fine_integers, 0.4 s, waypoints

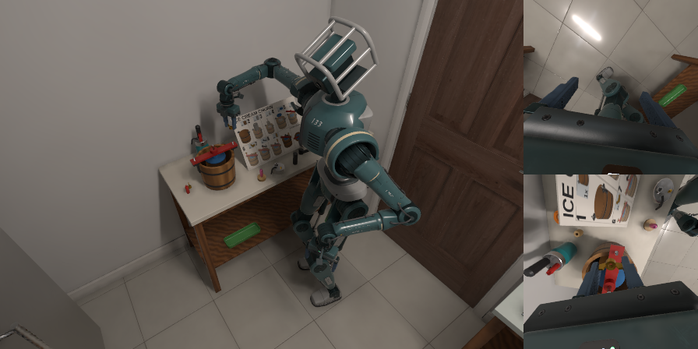R 403 -379 1053, 0 -1 -100, -69 72 -1, 38. L 159 302 753, 3 -2 -100, 69 -72 4, 110. Base. Camera 500 973 1939, -13 -73 -68, -97 22 -6
40330,-37927,105288,11723,-29141,177,3850,15941,30223,75277,28850,11555,289,11000,0,0,0

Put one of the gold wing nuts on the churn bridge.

40633,-36008,100880,12098,-29030,24,2851,15938,30196,75278,28851,11555,285,11000,-1,-4,-1
